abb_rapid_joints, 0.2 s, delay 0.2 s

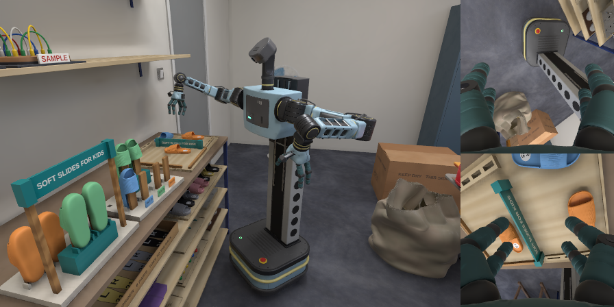R joints 124 107 -97 97 -87 104 -32, 347 -555 200, 23 12 -97, -88 -40 -26, 67, tips 18 -42 130, 19 42 131, -19 41 131, -19 -42 131. L joints 103 118 -94 123 -68 105 -78, 242 413 138, -13 -37 -92, 6 -93 36, 112, tips 19 66 131, 19 -66 131, -19 -66 131, -19 66 131. Torso joints 657. Base. Camera 932 1110 594, -47 -80 -37, -86 51 -2
T_ROB_R: MoveAbsJ [123.6,106.6,-97.5,97.4,-86.9,103.6,-31.7], vmax, fine, tool0;
T_ROB_R: g_MoveTo 66.9;
T_ROB_R: Set_thumb [18.5,-41.5,130.5];
T_ROB_R: Set_index [18.6,41.6,130.8];
T_ROB_R: Set_middle [-18.6,41.5,130.8];
T_ROB_R: Set_ring [-18.6,-41.8,130.9];
T_ROB_L: MoveAbsJ [103.4,118.0,-94.2,122.8,-68.2,104.9,-77.8], vmax, fine, tool0;
T_ROB_L: g_MoveTo 111.7;
T_ROB_L: Set_thumb [18.6,66.1,131.0];
T_ROB_L: Set_index [18.6,-66.1,131.0];
T_ROB_L: Set_middle [-18.6,-66.1,131.0];
T_ROB_L: Set_ring [-18.6,66.1,131.0];
Set_torso [657.5];
Set_base [0.0,0.0,0.0];

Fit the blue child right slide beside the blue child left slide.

T_ROB_R: MoveAbsJ [117.0,95.0,-110.0,68.7,-83.1,86.1,-50.7], vmax, fine, tool0;
T_ROB_R: g_MoveTo 66.8;
T_ROB_R: Set_thumb [18.5,-41.7,130.5];
T_ROB_R: Set_middle [-18.6,41.7,130.8];
T_ROB_R: Set_ring [-18.6,-42.4,130.9];
T_ROB_L: MoveAbsJ [103.4,117.9,-94.2,122.8,-68.2,104.9,-77.8], vmax, fine, tool0;
Set_base [0.0,0.3,0.0];
